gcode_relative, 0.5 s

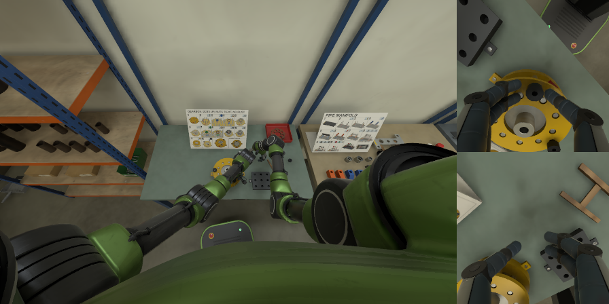R 537 -290 918, 0 0 -100, -66 -75 0, 34, tips 0 -26 145, 12 25 146, -12 25 147. L 411 -112 911, 2 -1 -100, -46 89 -1, 35, tips 0 26 146, 12 -25 147, -12 -26 147. Base. Head -11 60. Camera 100 -15 1827, 49 -9 -87, -19 -98 0

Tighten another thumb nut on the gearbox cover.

T1 G91 G1 X0.0 Y0.0 Z0.0 A0.0 B0.0 C0.0 S34.1
T2 G91 G1 X0.2 Y1.0 Z-0.5 A0.1 B-0.2 C64.3 S34.3
